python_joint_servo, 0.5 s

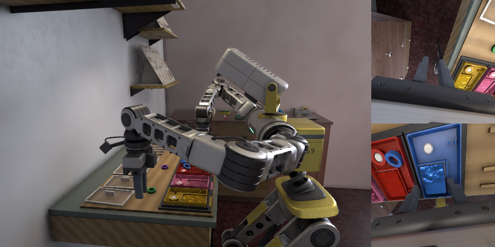R joints 130 49 -125 135 -72 66 76, 307 -157 61, 2 9 -100, -1 -100 -9, 60. L joints 107 56 -91 88 -81 103 29, 469 323 142, 0 0 -100, -7 -100 0, 22. Torso joints 276. Base. Camera 296 911 479, 8 -97 -24, -100 -8 -2
right.servo_j([2.276, 0.863, -2.174, 2.359, -1.263, 1.153, 1.321])
right.gripper.move(0.060)
left.servo_j([1.862, 0.985, -1.585, 1.543, -1.413, 1.800, 0.503])
left.gripper.move(0.022)
torso.move(0.276)
base.move(0.000, 0.000, 0.000)

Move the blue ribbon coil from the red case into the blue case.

right.servo_j([2.294, 0.719, -2.087, 2.320, -1.269, 1.223, 0.942])
right.gripper.move(0.040)
